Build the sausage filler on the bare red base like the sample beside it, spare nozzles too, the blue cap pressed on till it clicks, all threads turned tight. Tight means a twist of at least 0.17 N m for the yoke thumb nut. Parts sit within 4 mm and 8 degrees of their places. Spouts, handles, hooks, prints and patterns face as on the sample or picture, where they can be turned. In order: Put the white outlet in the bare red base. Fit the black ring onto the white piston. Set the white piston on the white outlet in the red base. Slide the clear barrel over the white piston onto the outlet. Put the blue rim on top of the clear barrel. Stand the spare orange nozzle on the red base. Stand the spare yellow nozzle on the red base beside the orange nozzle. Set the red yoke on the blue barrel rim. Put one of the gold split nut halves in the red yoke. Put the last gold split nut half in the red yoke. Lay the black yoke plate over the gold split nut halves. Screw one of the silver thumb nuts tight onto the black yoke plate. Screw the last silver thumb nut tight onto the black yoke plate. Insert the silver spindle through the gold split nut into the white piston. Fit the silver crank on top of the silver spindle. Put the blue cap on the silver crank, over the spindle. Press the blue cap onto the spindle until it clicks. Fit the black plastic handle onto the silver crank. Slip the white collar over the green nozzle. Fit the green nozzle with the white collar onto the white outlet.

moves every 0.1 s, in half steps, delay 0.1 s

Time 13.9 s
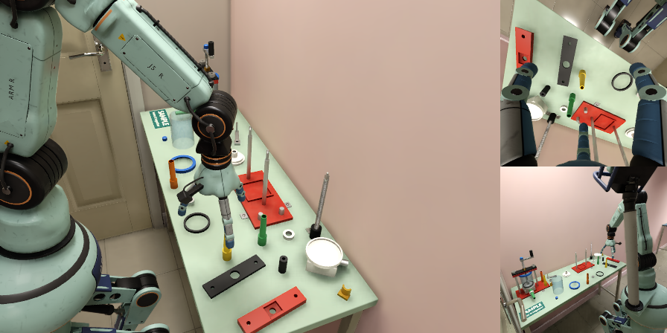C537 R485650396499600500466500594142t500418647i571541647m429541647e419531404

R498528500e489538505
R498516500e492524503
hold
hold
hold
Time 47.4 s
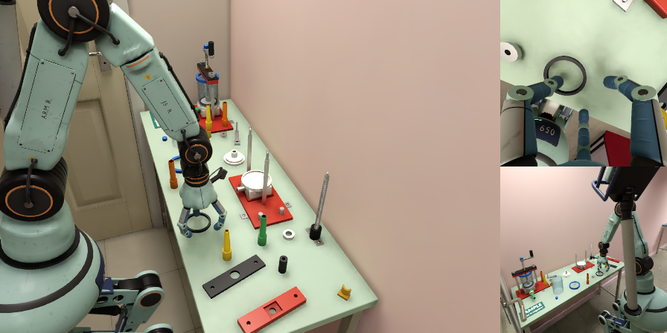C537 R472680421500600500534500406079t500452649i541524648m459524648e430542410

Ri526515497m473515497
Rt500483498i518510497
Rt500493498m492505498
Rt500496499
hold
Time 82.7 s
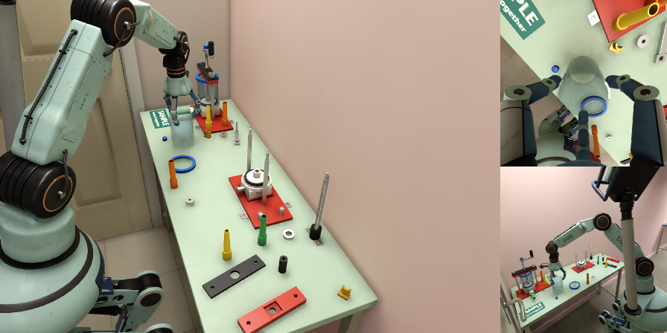C537 R447660530501600500576499435074t500455647i539523646m461522646e425559455

R500490500
R503482492
R515474464
R528470431
R537468412
R540470405
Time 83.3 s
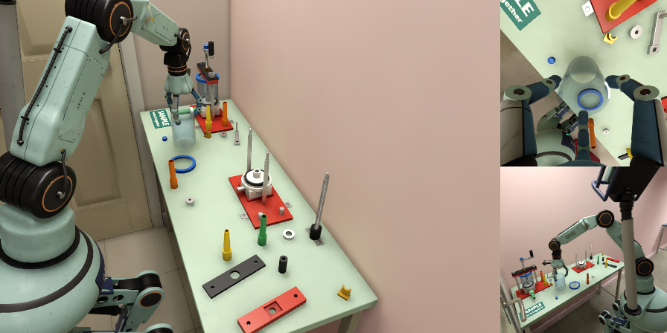C537 R451654520501600500576499436074t500455647i539523646m461522646e425552444

R540472403
R540472401
R540472401
R542472401
R540472403
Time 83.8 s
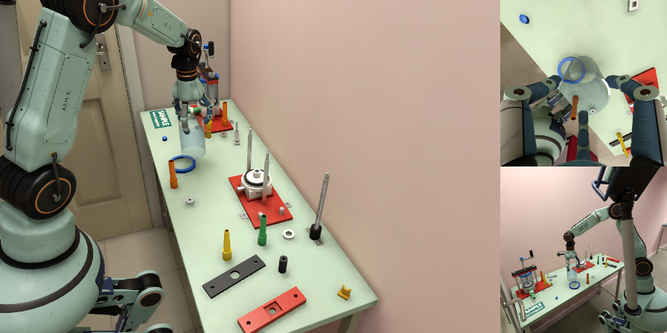C537 R462647493501600500576500435074t500455647i539523646m461522646e423542424

R540472403
R542472401
R546472404
R553470409
R564472416
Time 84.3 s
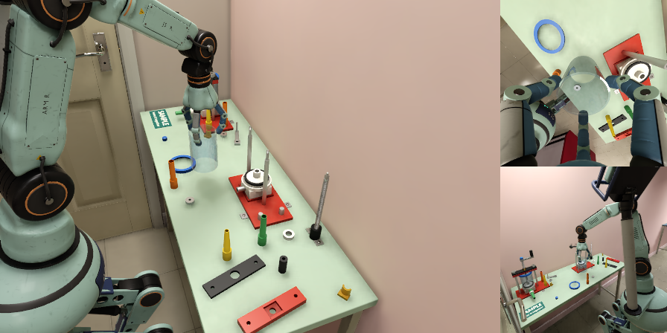C537 R474639467501600500576500435074t500455647i539523646m461522646e417537411

R581478439
R598482463
R604490497
R604500521
R592518531
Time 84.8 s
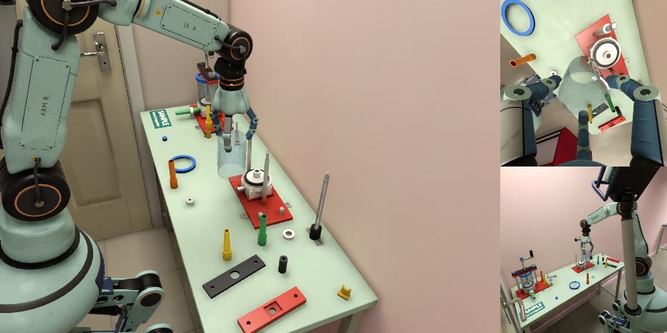C537 R498634456500600500576500435074t500455647i539523646m461522646e430542416

R575530527
R542532516
R513526506
R500516502
hold
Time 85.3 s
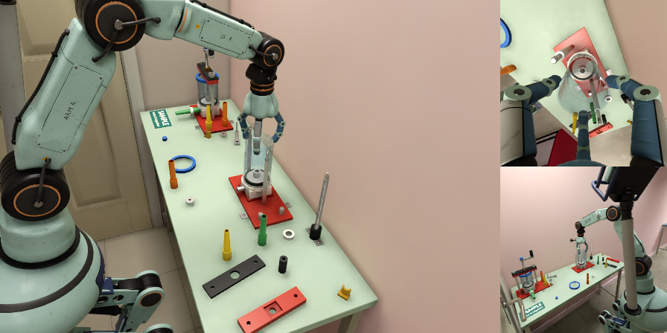C537 R511641461500600500576500435074t500455647i539523646m461522646e439549421

hold
hold
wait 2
R498502502
R498504502
R500506502
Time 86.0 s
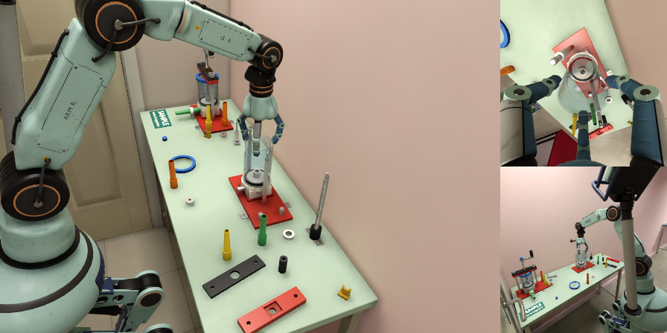C537 R510642461501600500576499435074t500455647i539523646m461522646e439549421

R500508500
R500508500
R500510500
R500510500
R500510500
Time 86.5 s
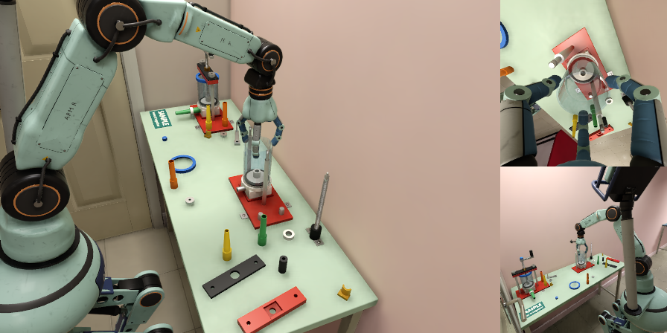C537 R510644461501600500576499435074t500455647i539523646m461522646e440549422

R500510500i481487495m520489495
R500510500
R500510500
R500510500
R500510500
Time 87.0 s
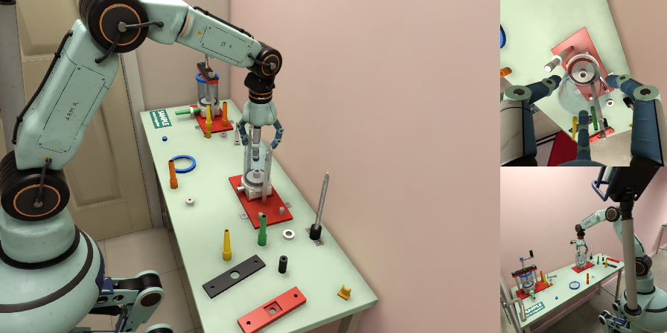C537 R510647461501600500576499435074t500454647i539522646m461522646e440550422

R500506500
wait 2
Rt500508499i490494499m510494499
Rt500501500i500500501m500500501
Rt500498500i502501500m498501500
R500504500t500496500i503502500m497502500
Rt500494500i504502500m495503500
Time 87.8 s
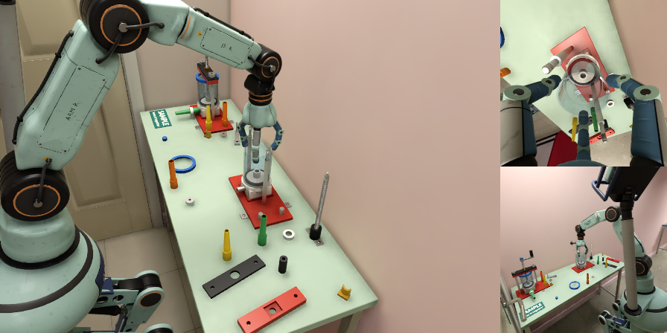C537 R510648461501600500576499435078t500453647i541523647m459523647e441550422

Ri504502500
Rt500498500
Ri501501500
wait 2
R500494500
R500484500t500496500i504502500m496502500
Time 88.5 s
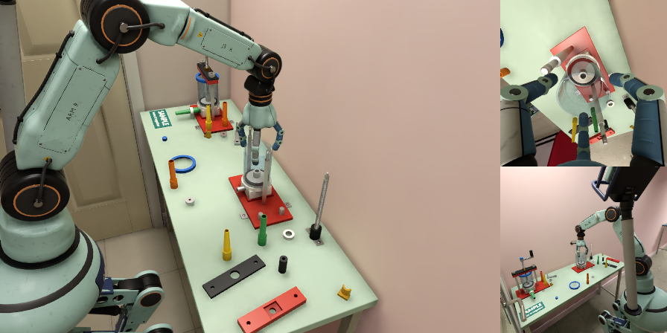C537 R510648461501600500576499435087t500448647i545526647m455526647e440550422

R500466500
R498448502500498500500
R489428505500494500500
R476418513500492500500
R449444531500492502500
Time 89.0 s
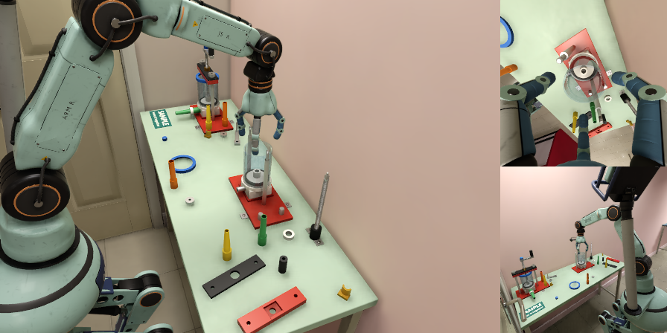C537 R509634462501600500578499438095t500444647i548528647m451528647e435546420

R421480547500494502500
R408506553500494500500
R403518555502492500500
R408522553502492502500
R407524555500494502500
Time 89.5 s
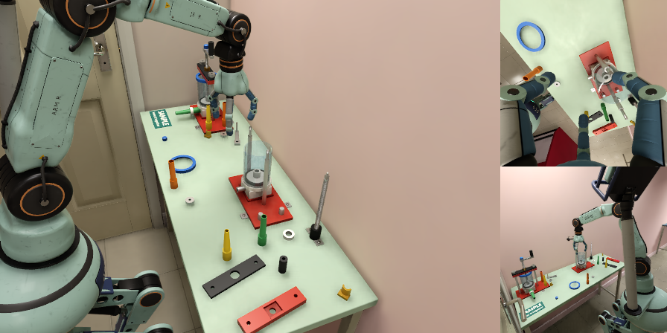C537 R487632475501600500582499443095t500444647i548528647m451528647e425541419

R408522553500494502500
R406522553502494502500
R408526553502494502500
R412534552500494502500
R423554546500492502500
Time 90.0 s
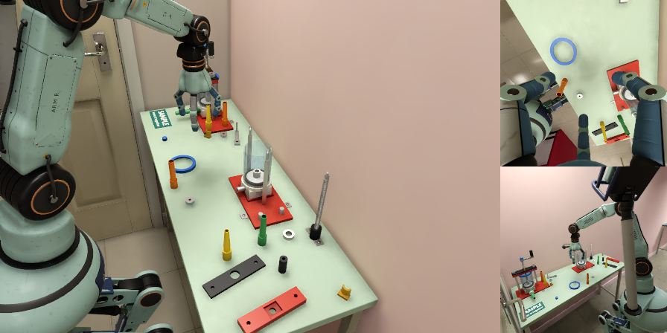C537 R462638489501600500585499448095t500444647i548528647m451528647e420540422

R438576536502492500500
R465592521502492500500
R484602510502492502500
R495606503502494502500
R500604500500494500500
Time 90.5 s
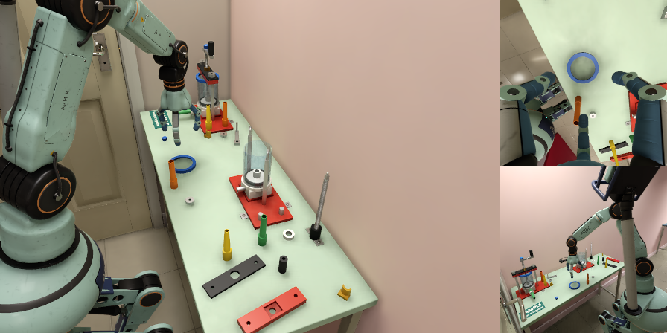C537 R450662496500600500589500454095t500444647i548528647m451528647e425546434

R500584500
R498568500502496500500
R500542500
R502522498
R500508498
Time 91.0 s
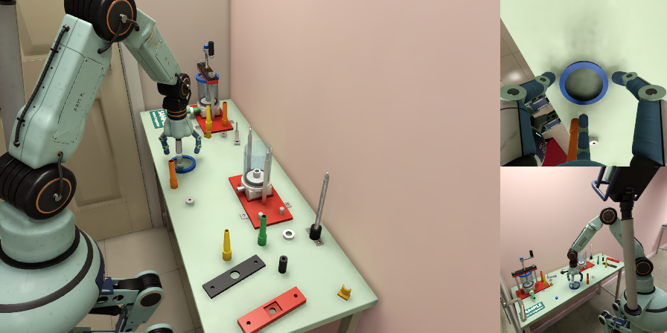C537 R450680496500600500590500457095t500444647i548528647m451528647e429552442

R500502500
hold
R500500500
R500502500
R500506500
R500510500
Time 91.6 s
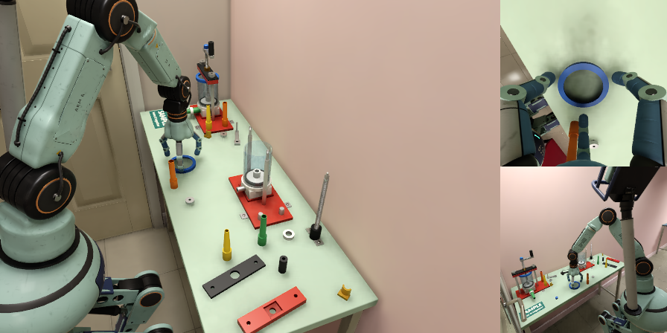C537 R450681496500600500590500457095t500444647i548528647m451528647e429553442

R500516500
R500520500
R500516500
R500508500
R498504500
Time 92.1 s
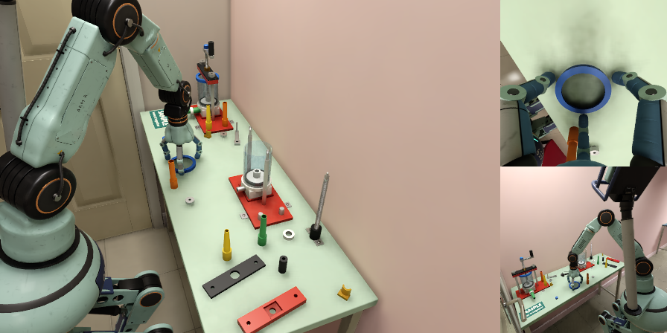C537 R450685496500600500591500457095t500444647i548528647m451528647e431555444

hold
hold
Rt500506500i496498500m504498500
Rm509495500
Ri496498500
Rt500504500i496498500m504498500
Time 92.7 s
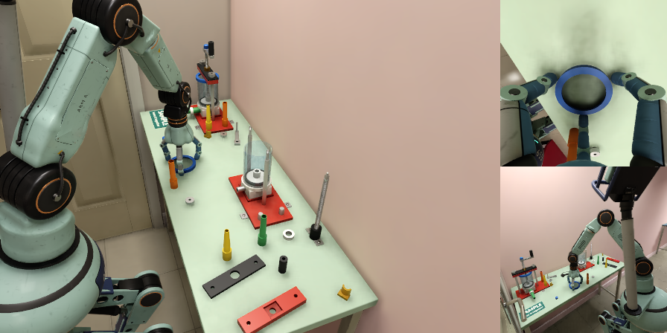C537 R450685496500600500590500457087t500449647i546526647m456525647e431555444

Rt500501500i498499500m501500500
Rt500506500i492495500m507496499
Rt500511498i485492498m514491497
Rt500515498i481489497m518489496
Ri482490497
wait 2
R500492500
R500480500
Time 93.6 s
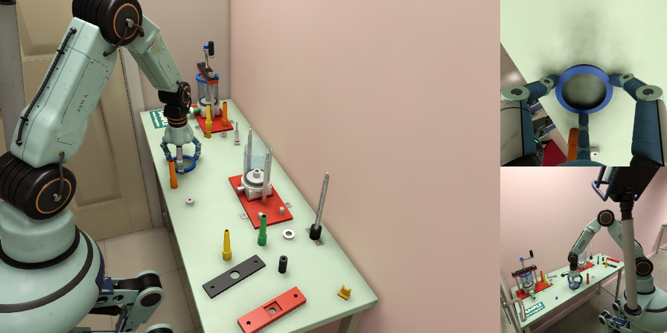C537 R450685496500600500590500457082t500451646i544525647m458524646e430554444

R500452500498502500500
R502426500498504500500
R504404499500506500500
R509394495500508500500
R524400485500508500500
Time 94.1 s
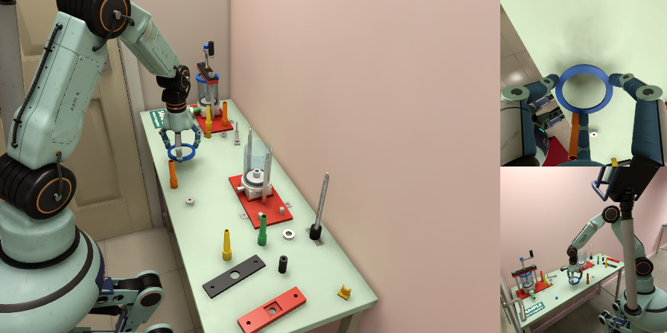C537 R451667496500600500589500454082t500451646i544525647m458524646e425546433

R544408474500508500500
R564424463500508500500
R577438454498506500500
R584448451498506502500
R584452451500506500500
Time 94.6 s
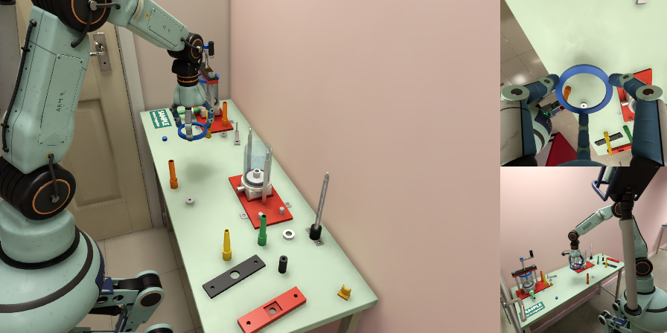C537 R466645487500600500586500448082t500451646i544525647m458524646e423541422

R584454449500506500500
R586452450498508500500
R588452450498508498500
R586452450498506498500
R586452448498506500500
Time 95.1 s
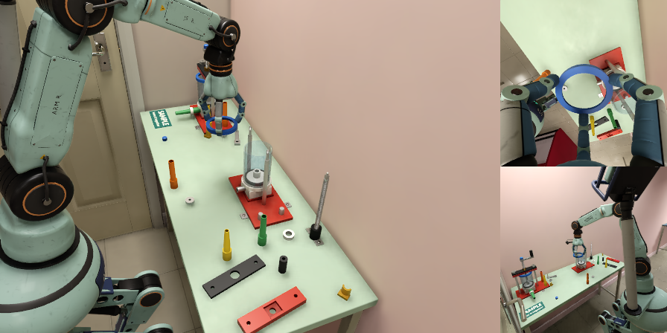C537 R489632473500600501582501443082t500451646i544525647m458524646e427542419

R586460450500508500500
R579490455500508500500
R568524459498508498500
R540558477498508498500
R515576492500506498500
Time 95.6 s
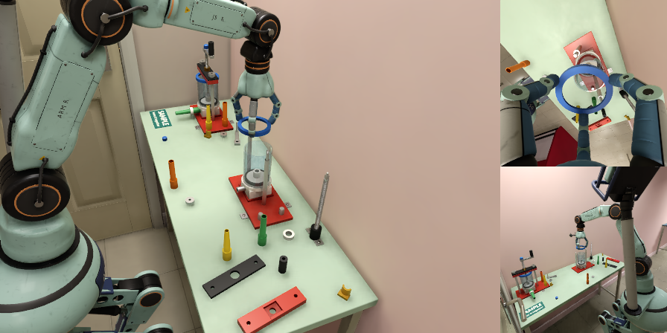C537 R510630461499600500578501437082t500451646i544525647m458524646e437547420

R500560500500504500500
R498534502
R498514502
hold
hold
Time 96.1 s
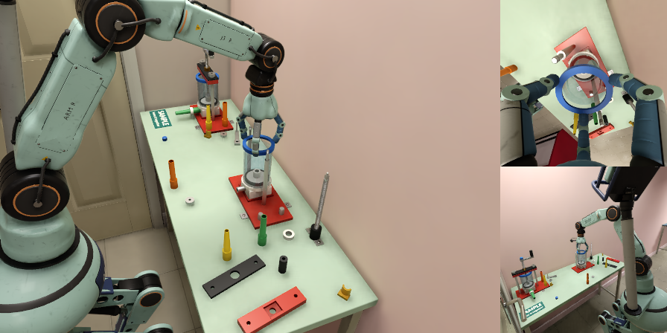C537 R510641461499600500576501435082t500451646i544525647m458524646e439549421

hold
R500500502500500498500
R500502502
R500504502
R502506502
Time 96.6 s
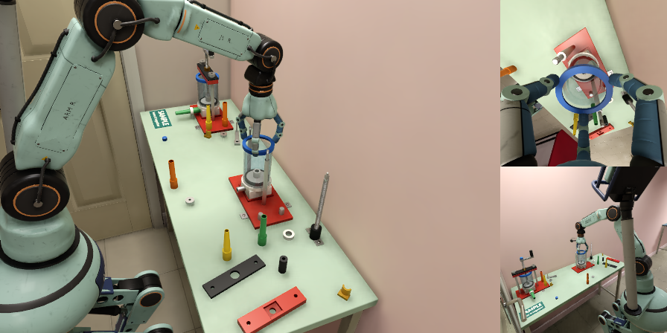C537 R510642461500600500576500435082t500451646i544525647m458524646e439549421

R500508500
R500510500
R500510500
R500510500
R500500500
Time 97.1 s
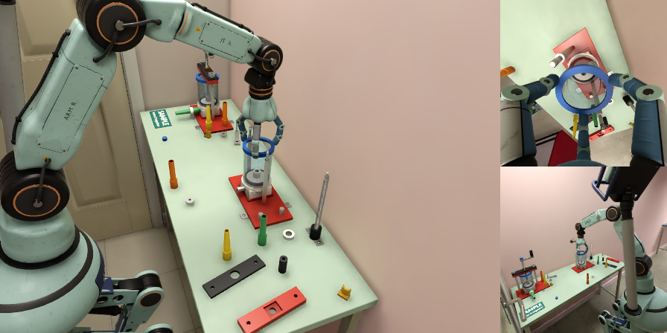C537 R510643461500600500576500435082t500451646i544525647m458524646e439549421

hold
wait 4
R500500500
R500498500
R500496500i483489497m516490498
R500496498
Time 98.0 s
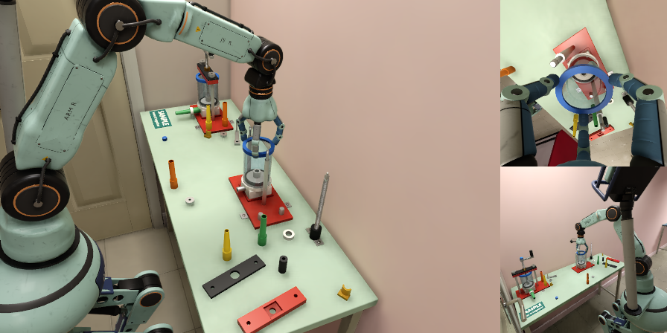C537 R510643461500600500576500435082t500451646i544525647m458524646e439549421

hold
R500504500
R500508500
R500508500
R500506500
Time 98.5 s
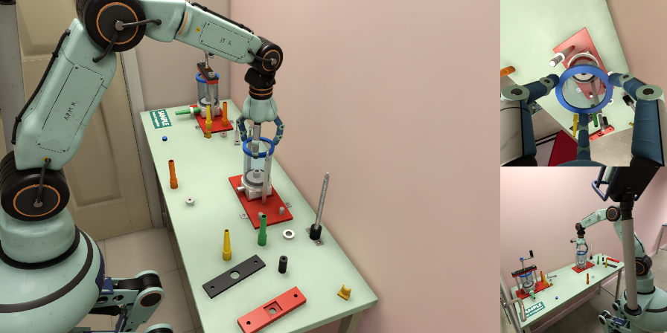C537 R510644461500600500576500435082t500451646i544525647m458524647e439549421

R500506500
R500506500
R500506500
R500506500
hold
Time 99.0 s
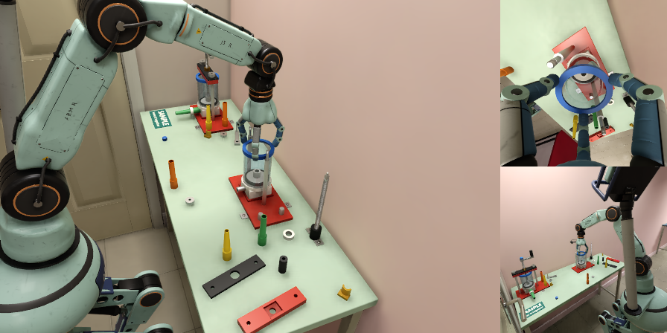C537 R510645461500600500576500435082t500451646i544525647m458524647e440549421

R500500500
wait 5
Rt500511498i485492497m513491498
Rt500505500i494496500m506496500
Rt500499500i501500500m499500500
Rt500497500i503501500m498502500
Rt500496500i504502500m496502500
Rt500494500i505503500m494504500
Ri503503500
Rt500497500i501502500m497502500
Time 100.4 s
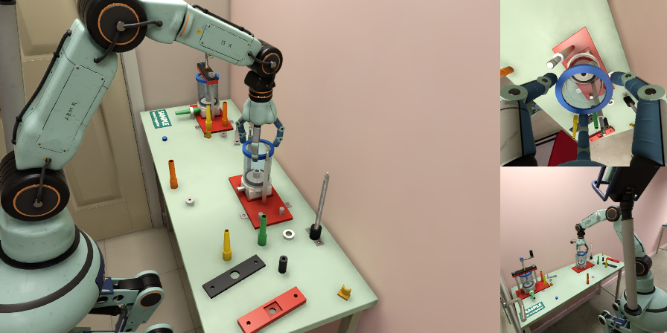C537 R510645461500600500576500435093t500445647i549527647m453527647e440549421

hold
Ri499500500
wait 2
R500494500
R498486500500498500500t500506500i495497500m505497500
R496470501500490500500t500512500i490494500m510494500
R486456500500482500500i490494500m510494500
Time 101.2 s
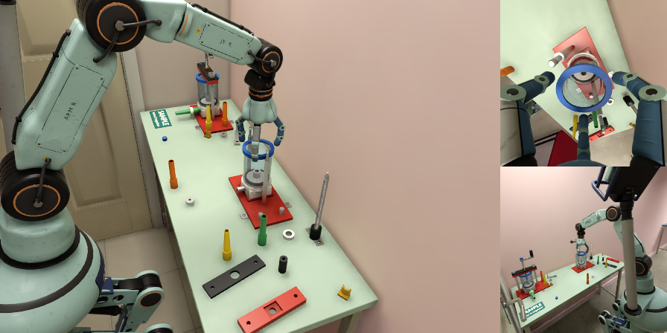C537 R510643461500600500577500436092t500446647i547527647m453527647e438548421

R456452498500474500500t500510500i490494500m510494500
R424452497500468500500t500511500i490494500m510494500
R406456497500468500500t500512500i490494500m510494500
R400458496500468500500t500512500i489494500m511494500
R396460495500468502500t500512500i489494500m511494500
